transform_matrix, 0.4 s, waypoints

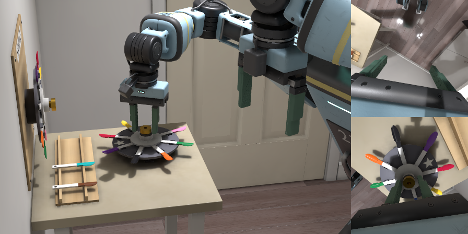R 434 -443 69, 0 0 -100, 69 -72 0, 41. L 474 53 322, 0 0 -100, 0 100 0, 110. Base. Camera 1056 701 735, -47 -76 -44, -85 53 0
right matrix: 0.720 0.694 0.004 0.434 0.694 -0.720 0.002 -0.443 0.004 0.002 -1.000 0.069; gripper: 0.041
left matrix: -1.000 0.000 0.000 0.474 0.000 1.000 0.000 0.053 0.000 0.000 -1.000 0.322; gripper: 0.110
base: 0.000 0.000 0.000

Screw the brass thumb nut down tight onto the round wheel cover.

right matrix: 0.432 0.902 0.001 0.434 0.902 -0.432 -0.001 -0.442 -0.001 0.001 -1.000 0.068
left matrix: -1.000 0.000 0.000 0.475 0.000 1.000 0.000 0.053 0.000 0.000 -1.000 0.322
